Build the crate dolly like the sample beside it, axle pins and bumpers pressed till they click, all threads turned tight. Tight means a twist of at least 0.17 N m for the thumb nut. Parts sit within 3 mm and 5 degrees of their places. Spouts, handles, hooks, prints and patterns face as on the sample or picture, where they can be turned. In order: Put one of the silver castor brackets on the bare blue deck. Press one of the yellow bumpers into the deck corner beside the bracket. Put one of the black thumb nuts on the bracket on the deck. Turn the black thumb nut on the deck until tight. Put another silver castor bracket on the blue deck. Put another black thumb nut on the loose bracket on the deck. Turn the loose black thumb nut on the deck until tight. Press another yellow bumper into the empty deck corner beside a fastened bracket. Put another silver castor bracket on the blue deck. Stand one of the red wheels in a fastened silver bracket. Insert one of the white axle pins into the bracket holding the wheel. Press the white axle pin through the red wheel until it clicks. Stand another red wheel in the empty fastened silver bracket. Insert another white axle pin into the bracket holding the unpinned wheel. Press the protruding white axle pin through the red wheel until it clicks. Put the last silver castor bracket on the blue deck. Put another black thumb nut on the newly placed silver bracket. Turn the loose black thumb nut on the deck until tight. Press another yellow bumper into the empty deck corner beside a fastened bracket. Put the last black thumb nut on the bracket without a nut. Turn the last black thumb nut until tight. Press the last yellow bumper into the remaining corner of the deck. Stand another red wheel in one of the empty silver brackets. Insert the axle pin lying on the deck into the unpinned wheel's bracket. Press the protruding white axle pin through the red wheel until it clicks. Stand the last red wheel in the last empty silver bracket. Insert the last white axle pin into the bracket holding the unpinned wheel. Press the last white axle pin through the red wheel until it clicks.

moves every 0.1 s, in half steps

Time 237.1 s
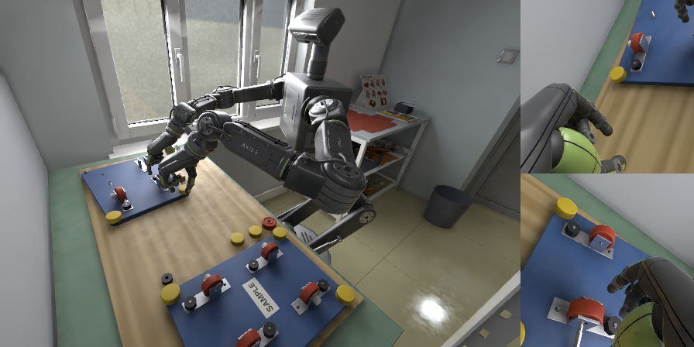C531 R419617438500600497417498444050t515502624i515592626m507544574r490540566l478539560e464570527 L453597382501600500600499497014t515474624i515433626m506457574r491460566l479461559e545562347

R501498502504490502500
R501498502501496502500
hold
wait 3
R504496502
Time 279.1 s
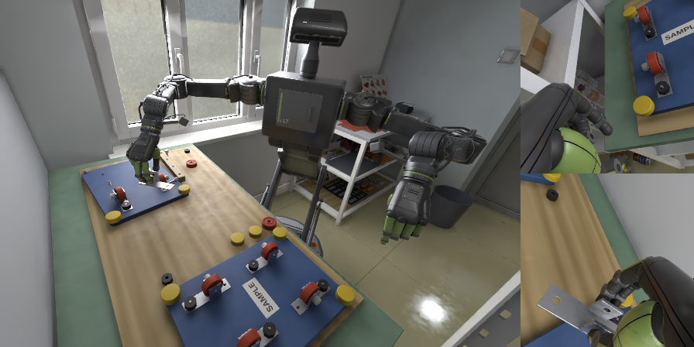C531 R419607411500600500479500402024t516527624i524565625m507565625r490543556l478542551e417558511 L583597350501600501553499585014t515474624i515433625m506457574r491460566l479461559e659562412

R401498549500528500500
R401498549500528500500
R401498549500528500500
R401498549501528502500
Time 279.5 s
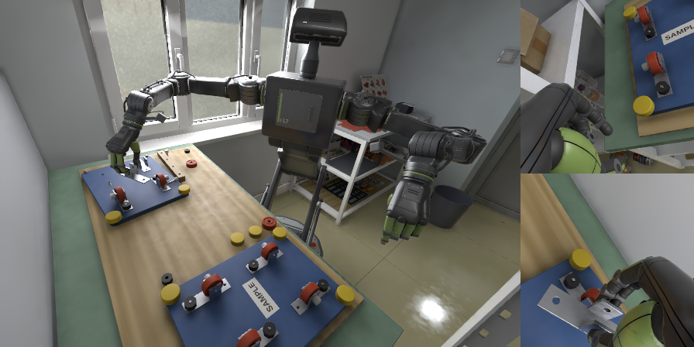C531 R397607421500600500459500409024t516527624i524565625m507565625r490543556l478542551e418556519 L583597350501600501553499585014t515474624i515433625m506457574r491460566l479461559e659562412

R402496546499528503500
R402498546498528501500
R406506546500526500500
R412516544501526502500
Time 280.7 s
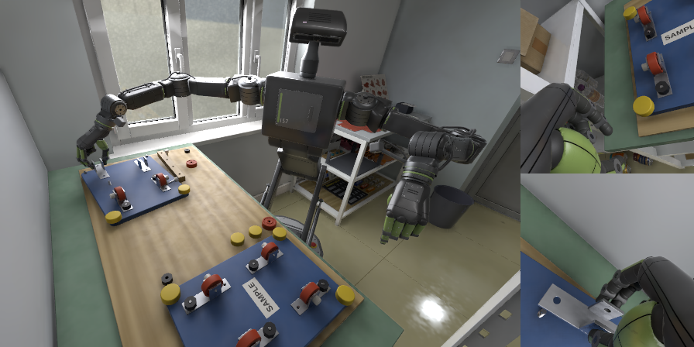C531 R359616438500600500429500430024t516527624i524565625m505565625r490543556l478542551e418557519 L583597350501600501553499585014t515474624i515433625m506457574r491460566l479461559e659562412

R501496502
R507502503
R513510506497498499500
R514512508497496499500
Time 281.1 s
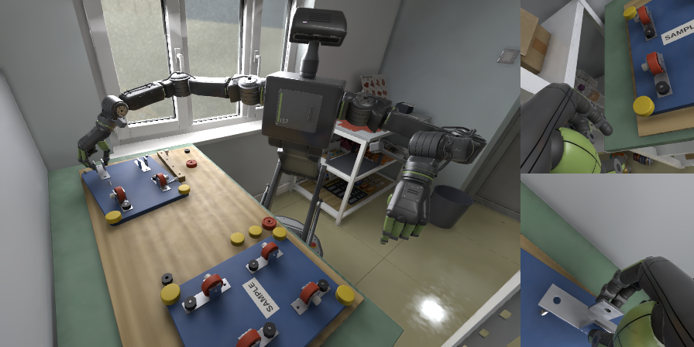C531 R360618439500600499429499429024t516527624i524565625m505565625r490543556l478542551e418557520 L583597350501600501553499585014t515474624i515433625m506457574r491460566l479461559e659562412

R510512505
R507510503499498498500
R506510501t502533487m500485494
R503510501
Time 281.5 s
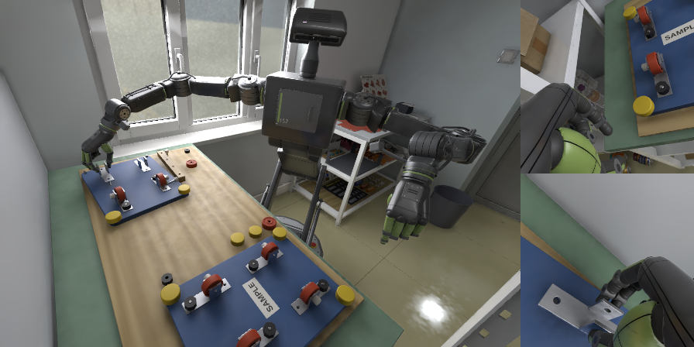C531 R362621440501600498431499428024t516527624i524565625m505565625r490543556l478542551e418557521 L583597350501600501553499585014t515474624i515433625m506457574r491460566l479461559e659562412

R502510499
R501512502
R503516501
R504516500
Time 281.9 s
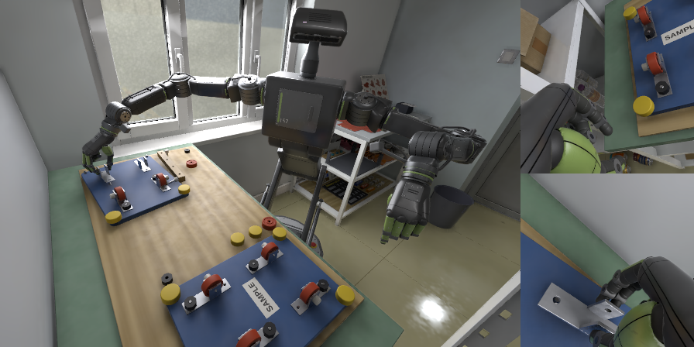C531 R361623440501600497430499428024t514527624i524565625m506566625r490543556l478542551e418558520 L583597351501600501553499585014t515474624i515433625m506457574r491460566l479461559e659562412

R503520501
hold
hold
hold
R503514501
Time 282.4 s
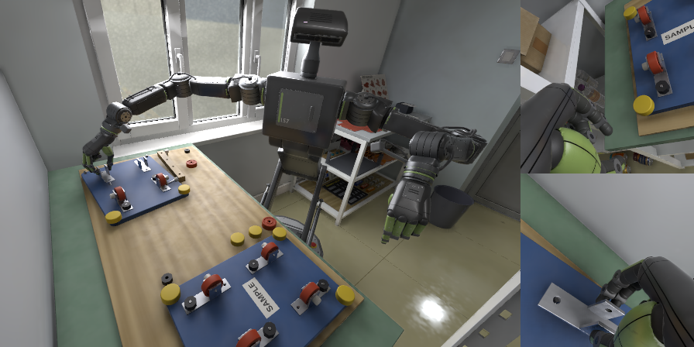C531 R361623440501600497430498428024t514527624i524565625m506566625r490543556l478542551e418558520 L584597351501600500553499585014t515474624i515433625m506457574r491460566l479461559e659562412

R503506501
R502494499
R501482497503500501500
R498472497501502502500
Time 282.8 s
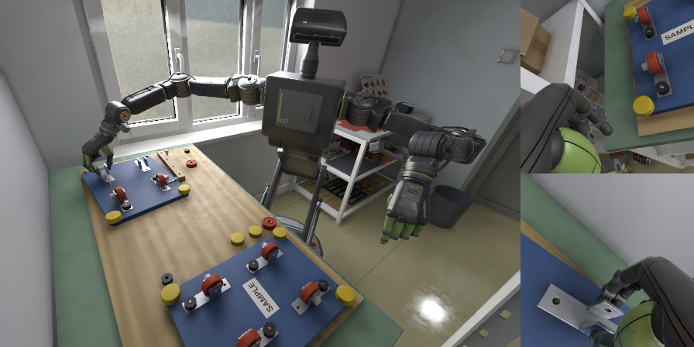C531 R361622439501600498430500428024t514527624i524565625m506566625r490543556l478542551e418558520 L583597350501600501553499585014t515474624i515433625m506457574r491460566l479461559e659562412

R497466495502502503500
R497468495502502503500
R497474495
hold
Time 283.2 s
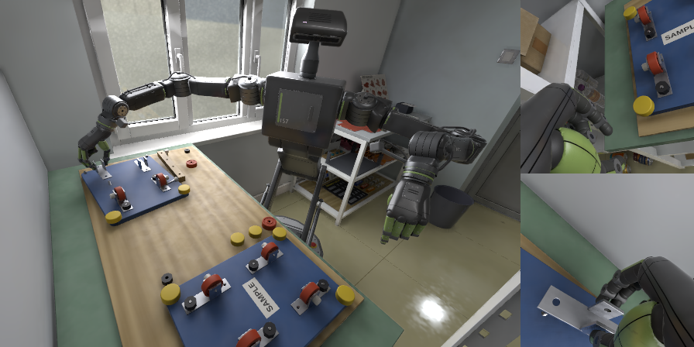C531 R360616438499600499430499429024t514527624i524565625m506566625r490543556l478542551e418557520 L583597350501600501553499585014t515474624i515433625m506457574r491460566l479461559e659562412

hold
hold
Rt505533487i497482494m500484493
hold
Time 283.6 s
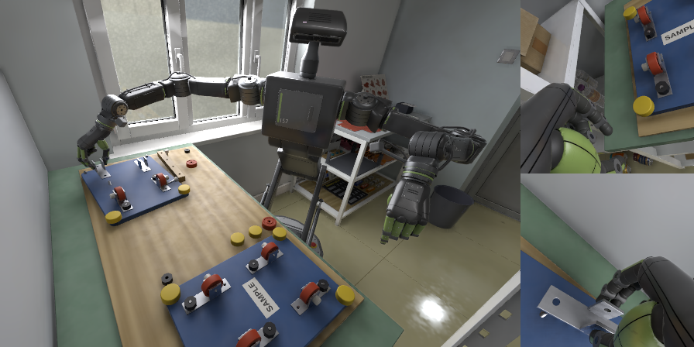C531 R360616438499600499429499429024t515527624i523565625m506566625r490543556l478542551e418557520 L583597350501600501553499585014t515474624i515433625m506457574r491460566l479461559e659562412

R502494499
hold
hold
hold
R507502503498502501500
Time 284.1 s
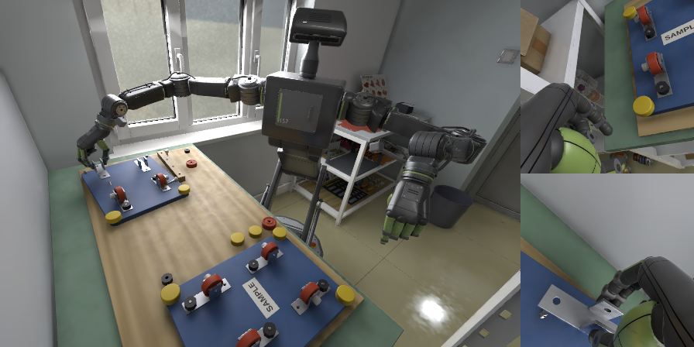C531 R360616438499600499429499429024t515527624i523565625m507566625r490543556l478542551e418558519 L583597350501600501553499585014t515474624i515433625m506457574r491460566l479461559e659562412

R510510508
R511514510
R509514506
R505512504
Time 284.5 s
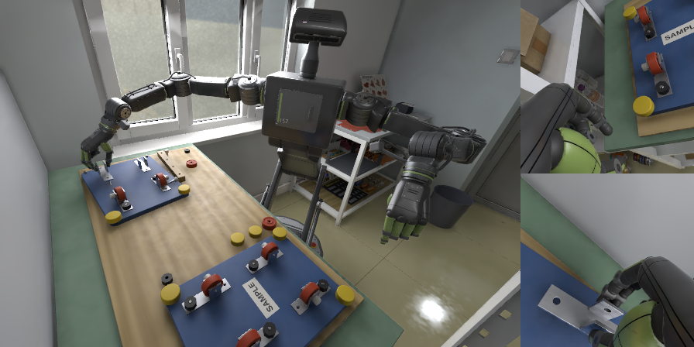C531 R362619439499600499429498430024t515527624i523565625m507566625r490543556l478542551e418557521 L583597350501600501553499585014t515474624i515433625m506457574r491460566l479461559e659562412

R501510502
R503510501
R503510501
R503512501498500501500
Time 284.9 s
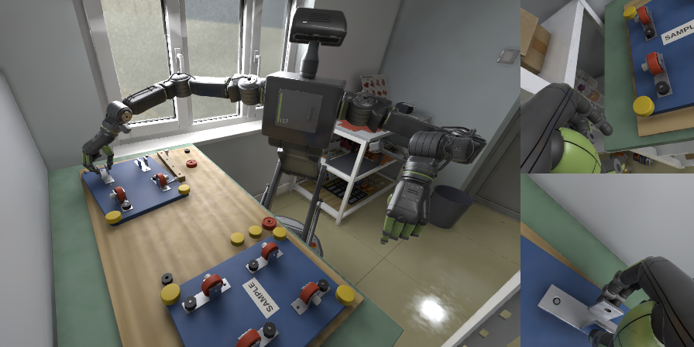C531 R362622439499600499429499430024t515527624i523565625m507566625r490543556l478542551e418558521 L583597350501600501553499585014t515474624i515433625m506457574r491460566l479461559e659562412

R502514499
R503512501
R501508502
hold
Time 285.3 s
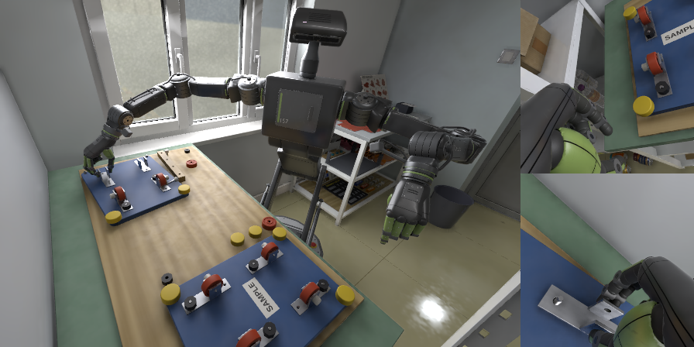C531 R362625439499600498429498430024t515527624i523565625m507566625r490543556l478542551e418559520 L583597350501600501553499585014t515474624i515433625m506457574r491460566l479461559e659562412

R503498501
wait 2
Rt502517495i499490497m499492497
Rt499500500i500499500m500499500
Rt500498500i500502500m500502500
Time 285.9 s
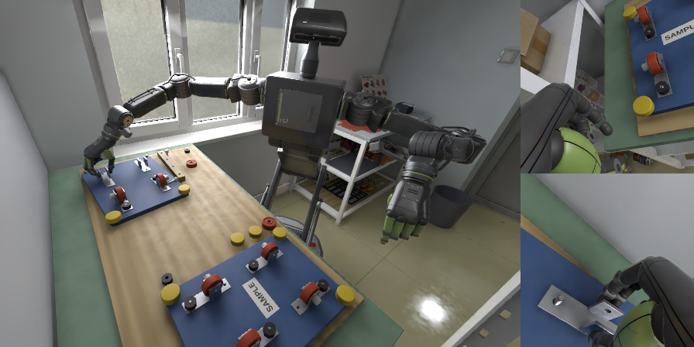C531 R362626439499600498429498430027t515525624i523566626m506566625r490543556l478542551e418559520 L583597350501600501553499585014t515474624i515433625m506457574r491460566l479461559e659562412

Rt500497500i500504500m501504500
Rt500493500i500508500m500508500r500499502l500499501
Rr500500504l501497503
R501488502t500497500i501504500r500499504l501498505
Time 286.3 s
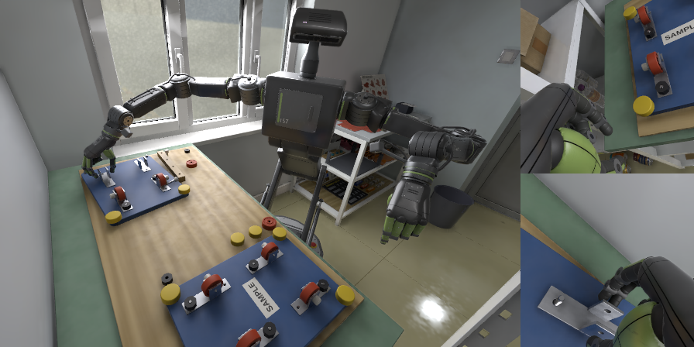C531 R362626439499600498429498430041t515518624i523574626m507574625r490543559l478539553e418559520 L583597350501600501553499585014t515474624i515433625m506457574r491460566l479461559e659562412

R503476501m500501500r500497504
R507460496r500498504l500500502
R512450488t500502500i500499500m500499500r500499505l500500504
R522444479500498500500r500500502l500500502
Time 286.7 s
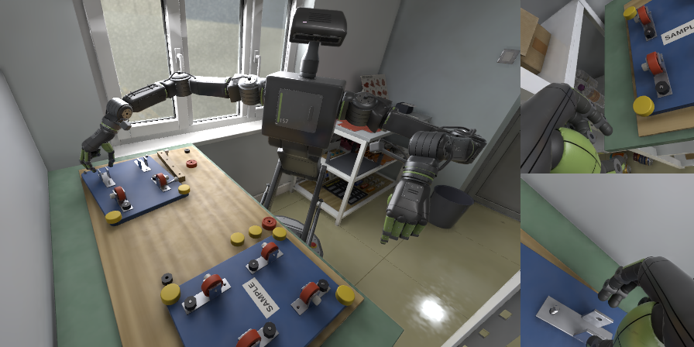C531 R363619438499600498429498430040t515519624i524574626m507574625r490540564l478539557e418557521 L583597350501600501553499585014t515474624i515433625m506457574r491460566l479461559e659562412

R534444467500496500500r500500502l500500502
R545452454500494500500l501500502
R555462441500492500500
R565476430500490500500r500500501
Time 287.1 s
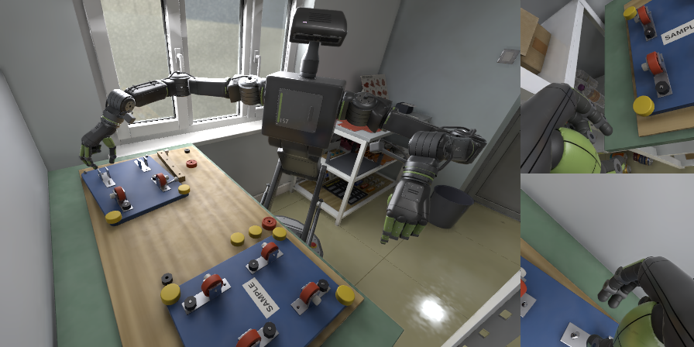C531 R373608427498600498433497426038t515520624i523573626m507574625r490540566l479539560e418557518 L583597350501600501553499585014t515474624i515433625m506457574r491460566l479461559e659562412

R570488427500490500500
R572494426500490500500
R571496424500490500500
R571498424500490500500e497508441
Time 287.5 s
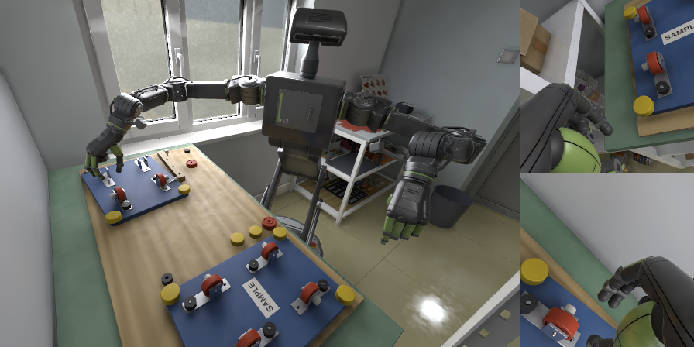C531 R389607410499600498438498421038t515520624i523573626m507574625r490540566l479539560e417561508 L583597350501600501553499585014t515474624i515433625m506457574r491460566l479461559e659562412

R573500425500490500500
R572498426500490500500
R572498426500490500500
R571496424500490500500
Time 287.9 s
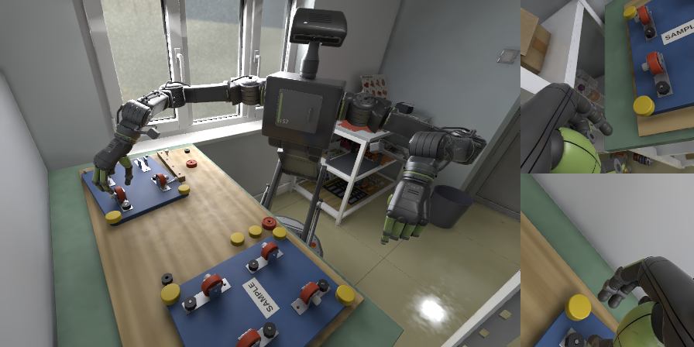C531 R402607395498600498444498417038t515520624i523573626m507574625r490540566l479539560e417563494 L583597350501600501553499585014t515474624i515433625m506457574r491460566l479461559e659563412

R572498426500490500500
R572498426500490500500
R572498426500490500500
R572498426500490500500e527500422
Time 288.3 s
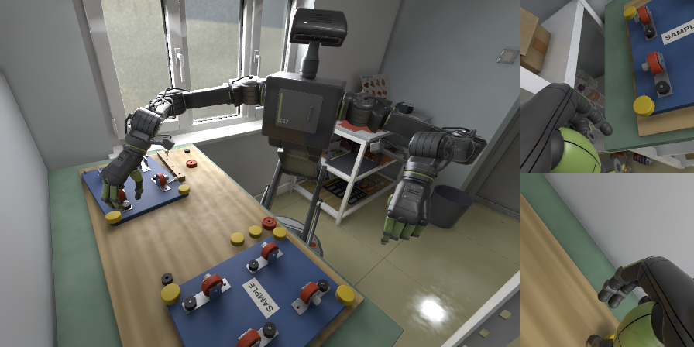C531 R418607379499600499450498413038t515520624i523573626m507574625r490540566l479539560e421566477 L583597350501600501553499585014t515474624i515433625m506457574r491460566l479461559e659562412

R571498424500490500500
R571498424498490501500
R570500427498490501500
R569508429500490500500
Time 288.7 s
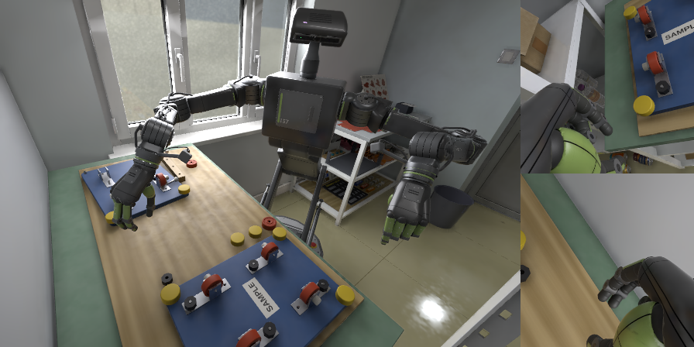C531 R435607360499600499458498409038t515520624i523573626m507574625r490540566l479539560e429566460 L583597350501600501553499585014t515474624i515433625m506457574r491460566l479461559e659562412

R566516431500490500500
R561528435498492501500
R555538441498492501500
R547546450500494500500
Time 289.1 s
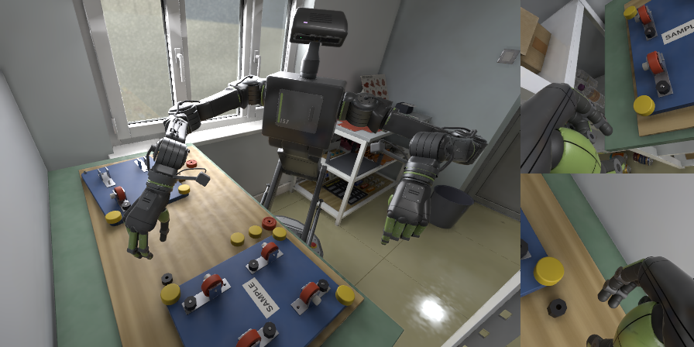C531 R449615345499600499464499407038t515520624i523573626m507574625r490540566l479539560e442568446 L583597350501600501553499585014t515474624i515433625m506457574r491460566l479461559e659562412

R537546461500494500500e550512463
R527538472e541508470
R516526481497498499500
R509514492
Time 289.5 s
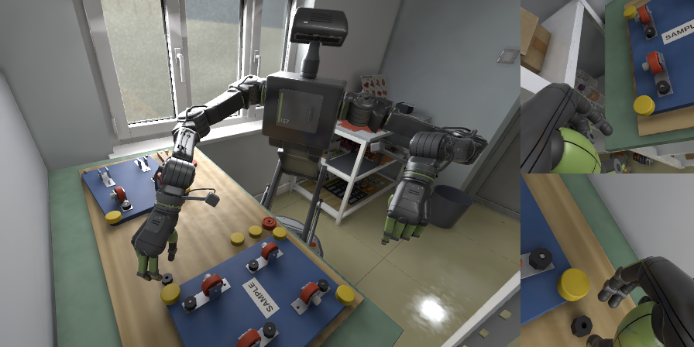C531 R454622339499600499466499406038t515520624i523573626m507574625r490540566l479539560e451571439 L583597350501600501553499585014t515474624i515433625m506457574r491460566l479461559e659562412

hold
hold
hold
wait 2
R496498505
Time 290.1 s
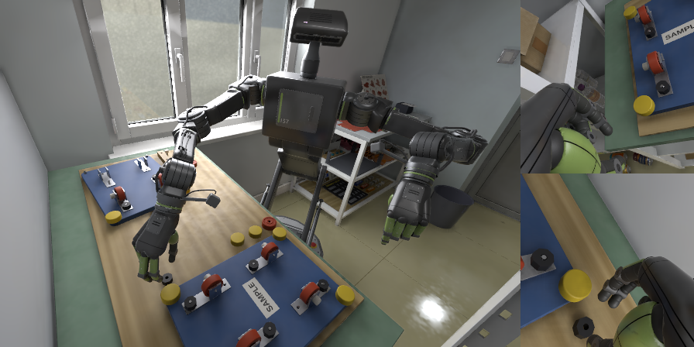C531 R454623339499600499466498406038t515520624i523573626m507574625r490540566l479539560e451571439 L583597350501600501553499585014t515474624i515433625m506457574r491460566l479461559e659562412

hold
hold
hold
R499506503
R499516503
